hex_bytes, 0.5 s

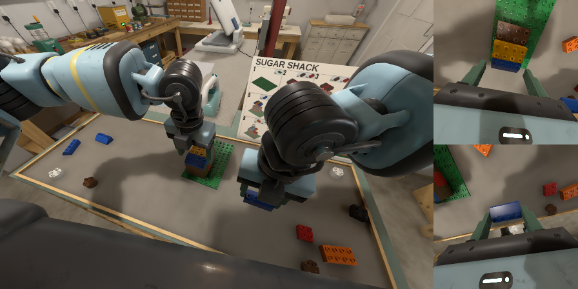R 95 315 125, 0 100 0, 94 0 -35, 63. L -62 335 252, 0 100 0, 93 0 -36, 80. Base. Head 10 49. Camera 442, 0 75 66, 100 0 0

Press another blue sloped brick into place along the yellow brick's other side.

AEC3C076880080080085575A3D37A38068063D03D8800800800800800
